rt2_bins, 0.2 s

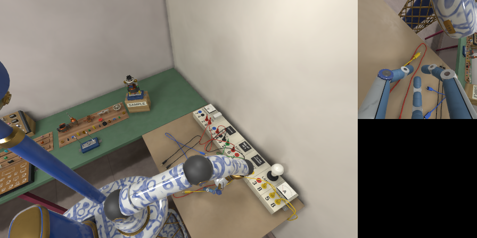R 425 -21 94, -67 31 -67, 5 93 37, 20, tips 0 -18 147, 16 9 146, -16 9 147. Base. Camera 233 -305 1052, 24 60 -76, 88 -47 -10

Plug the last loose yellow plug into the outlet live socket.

0 121 132 114 129 129 128 219 128 128 128 128 128 128 128 128 128 128 128 128
